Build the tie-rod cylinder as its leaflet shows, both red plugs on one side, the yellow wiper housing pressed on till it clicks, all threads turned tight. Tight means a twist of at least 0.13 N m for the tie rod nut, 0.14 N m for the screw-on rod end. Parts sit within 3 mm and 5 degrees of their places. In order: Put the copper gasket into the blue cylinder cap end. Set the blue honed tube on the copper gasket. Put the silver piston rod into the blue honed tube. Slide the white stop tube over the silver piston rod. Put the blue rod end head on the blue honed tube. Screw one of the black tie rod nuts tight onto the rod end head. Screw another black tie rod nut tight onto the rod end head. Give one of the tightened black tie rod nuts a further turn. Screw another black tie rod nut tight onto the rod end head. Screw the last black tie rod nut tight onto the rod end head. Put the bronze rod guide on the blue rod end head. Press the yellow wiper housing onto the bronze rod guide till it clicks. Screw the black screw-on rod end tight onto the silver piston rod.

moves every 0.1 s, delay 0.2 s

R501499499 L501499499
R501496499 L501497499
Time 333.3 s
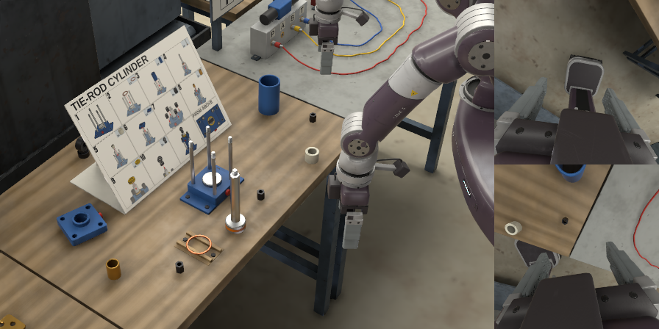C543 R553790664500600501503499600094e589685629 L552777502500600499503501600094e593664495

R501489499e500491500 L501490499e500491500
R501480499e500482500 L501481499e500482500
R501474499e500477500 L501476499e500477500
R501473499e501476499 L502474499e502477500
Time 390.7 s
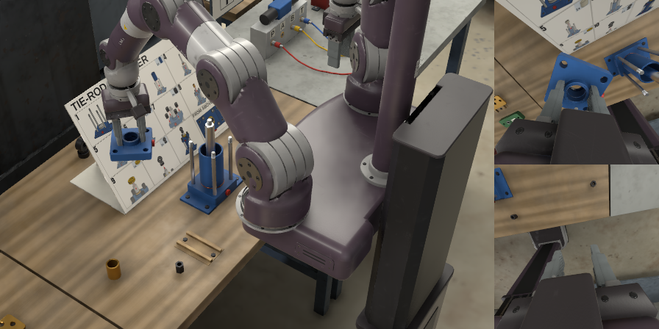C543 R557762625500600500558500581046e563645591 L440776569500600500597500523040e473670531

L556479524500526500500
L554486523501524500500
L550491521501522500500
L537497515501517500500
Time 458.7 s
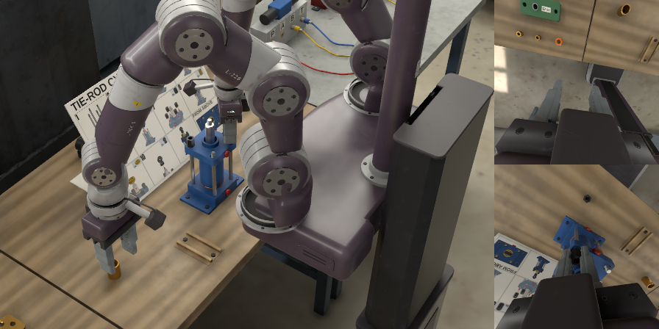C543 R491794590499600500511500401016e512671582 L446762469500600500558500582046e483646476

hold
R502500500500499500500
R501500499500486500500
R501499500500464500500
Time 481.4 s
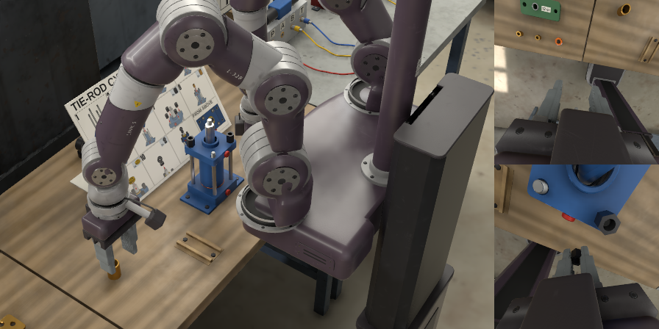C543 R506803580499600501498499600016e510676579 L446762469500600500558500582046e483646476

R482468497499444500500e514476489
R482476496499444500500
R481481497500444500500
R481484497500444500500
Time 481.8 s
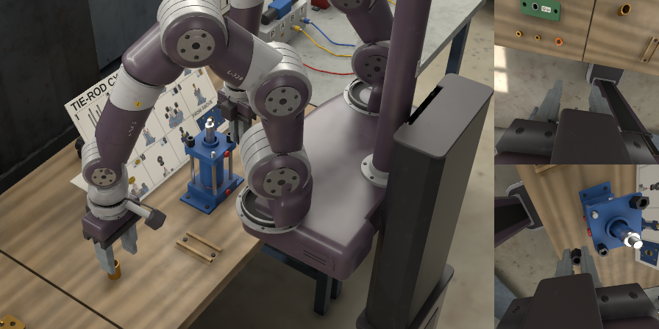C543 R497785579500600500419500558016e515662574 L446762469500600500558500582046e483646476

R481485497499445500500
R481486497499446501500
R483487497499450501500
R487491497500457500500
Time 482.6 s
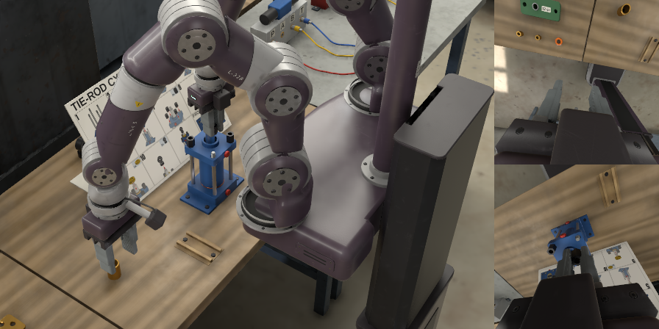C543 R482777576501600500428501431016e515658569 L446762469500600500558500582046e483646476

R502514501
R502504500
hold
hold
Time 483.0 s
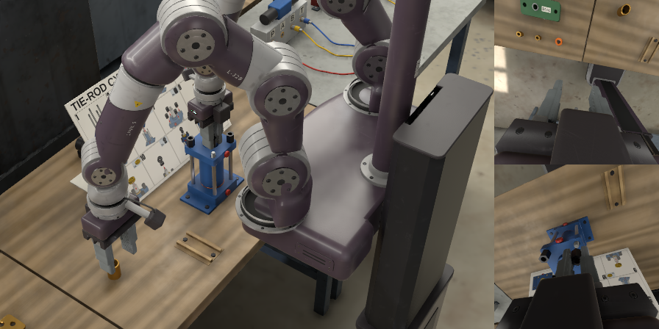C543 R482786576500600500430500428016e510665570 L446762469500600500558500582046e483646476

R501508500
R500516500
R500515500
R501508500
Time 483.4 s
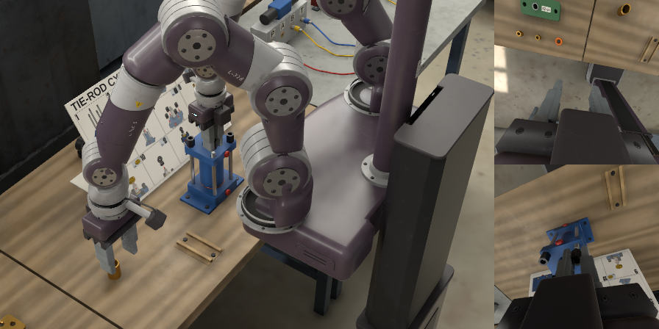C543 R482787576500600500430500428016e509666571 L446762469500600500558500582046e483646476

R502503500
hold
hold
hold
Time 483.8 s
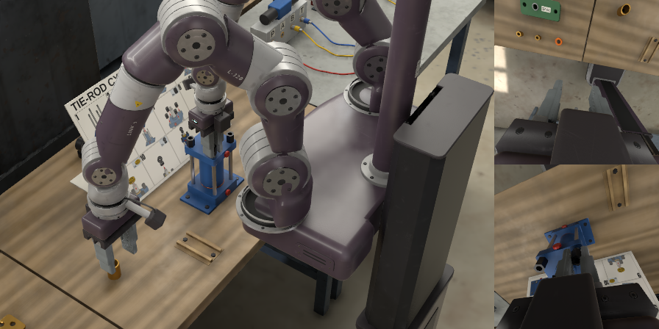C543 R482792576500600500430500428016e507670571 L446762469500600500558500582046e483646476

R501500500
R501502500500503500500
R501501500500524500500
R501500500500546500500
R501500500500556500500
R501500500500558500500
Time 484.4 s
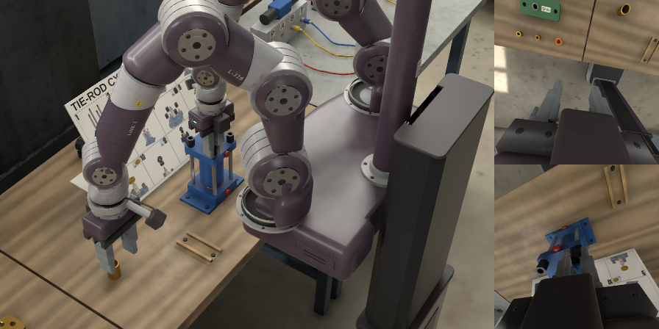C543 R482792576500600500421500439016e507670571 L446762469500600500558500582046e483646476

R501500500500558500500
R501500500500558500500
R501500500500559500500
R501500500500558499500
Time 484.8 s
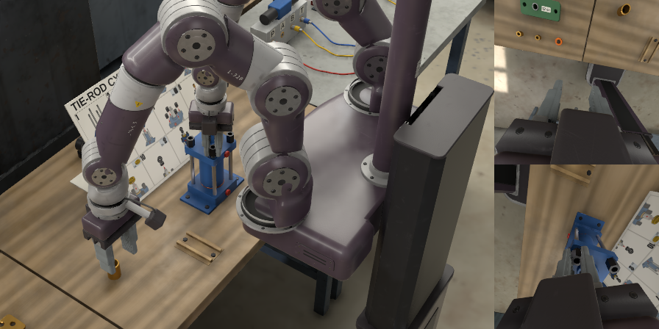C543 R482792576500600500402500520016e507670571 L446762469500600500558500582046e483646476

R501500500500558499500
R501500500500559499500
R501500500500558499500
R501500500500558499500
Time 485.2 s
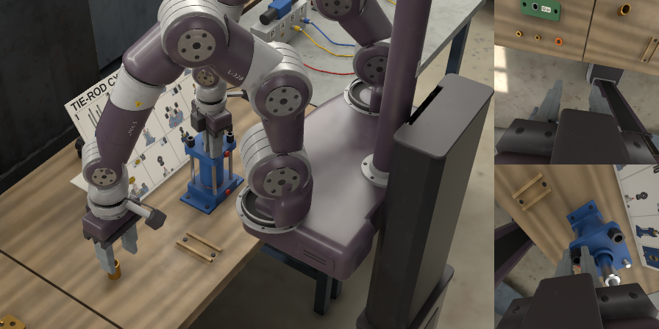C543 R482792576499600500443500582016e507671571 L446762469500600500558500582046e483646476

R501500500500558499500
R501500500500558499500
R501500500500559499500
R501500500500559499500
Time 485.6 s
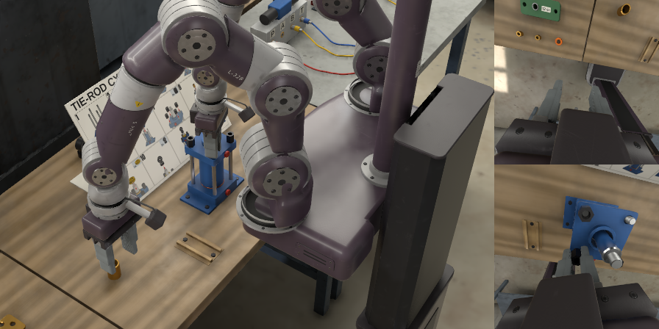C543 R482792576499600500536500593016e507671571 L446762469500600500558500582046e483646476

R501500500500558500500
R501500500500558500500
R501500500500558500500
R501500500500558499500
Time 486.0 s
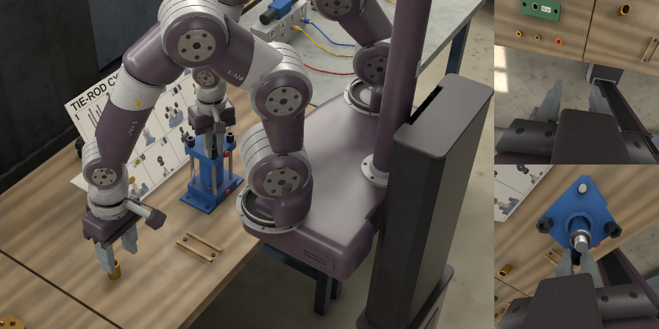C543 R482793576499600500595501531016e507671571 L446762469500600500558500582046e483646476

R501500500500558499500
R501500500500558500500
R501500500500558500500
R501500500500554499500
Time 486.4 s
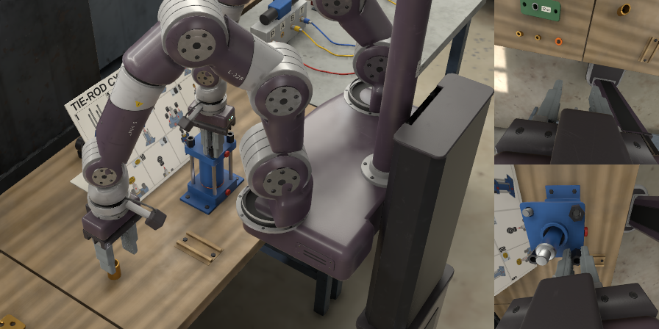C543 R482793576500600500590500457016e507671571 L446762469500600500558500582046e483646476

R501500500500534499500
hold
hold
R501500500500500500500
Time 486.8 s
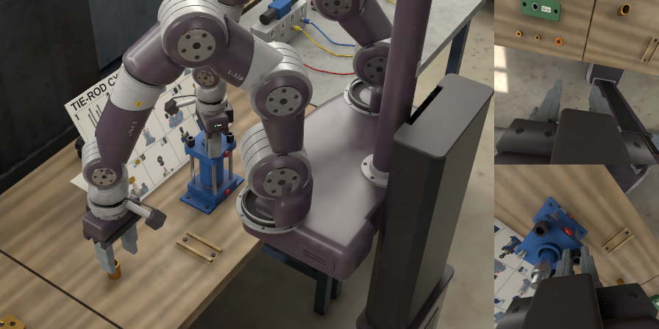C543 R482793576499600500529500404016e507671571 L446762469500600500558500582046e483646476

hold
hold
R501500500500500500510
R501500500500500500509
R501500500500496499500
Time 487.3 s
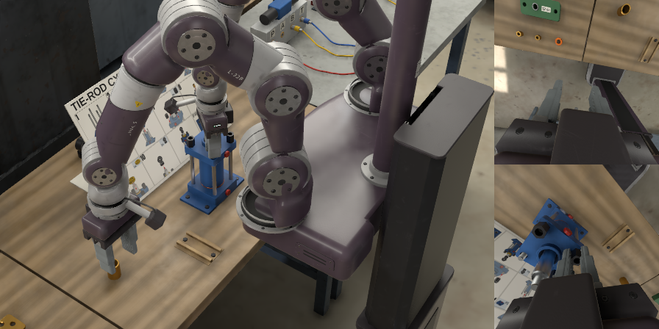C543 R482793576499600500527500404021e507671571 L446762469500600500558500582046e483646476

R501499500500476500500
R501499500500454500500
R502499500500444500500
R502499500499442500500
